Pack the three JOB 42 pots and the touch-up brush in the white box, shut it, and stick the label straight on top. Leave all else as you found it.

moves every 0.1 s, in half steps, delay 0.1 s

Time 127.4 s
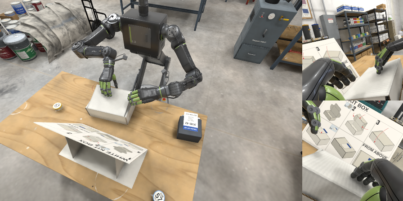C552 R445662397513594469476473407077t515502624i521592625m504596625r488594622l473593608e380643476 L481654378436573524574551544058t515490624i521417625m504417625r488416622l472414609e573662428

R502530516490500502500m500494500r499497500
R500536514482500505500m500494500
R502538513476500505500m500494500
R502536510479502505500m500494500r500499500e495532526
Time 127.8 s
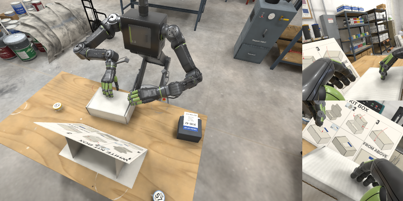C552 R445669399511591460477463410075t515502624i521591625m504593625r487591622l473593608e380648479 L481654378436573524574551544058t515490624i521417625m504417625r488416622l472414609e573662428

R500534508483500503500
R500522506490500502500r501500500
R500514506497500500500m499495500r500501500
R497498506m499493500
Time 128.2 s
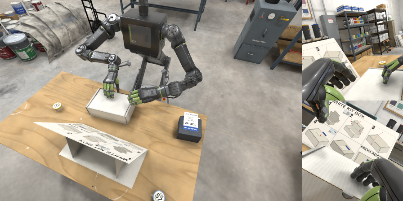C552 R445673400508586450478452415075t515502624i521591625m505593625r488592621l473593608e380653483 L481654378436573524574551544058t515490624i521417625m504417625r488416622l472414609e573662428

R493476510
R488450513m499493500
R484432515m500501500
R484432515m500504500e486460495
